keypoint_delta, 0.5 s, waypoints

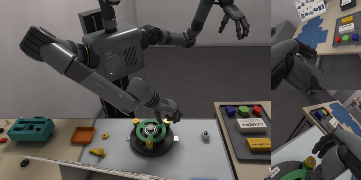R 67 581 566, 1 100 -2, 99 -1 13, 40, tips 17 18 124, 26 75 125, 6 75 124, -13 40 67. L 437 382 934, 0 100 0, -52 0 85, 96, tips 17 13 122, 29 -106 123, 6 -107 125, -18 -107 121. Base. Camera 663, -7 58 81, 99 12 0

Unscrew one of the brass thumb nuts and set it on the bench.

R499502500541500503460501497t503540487i498477495m500478495r500500497 L500500500 B500500500
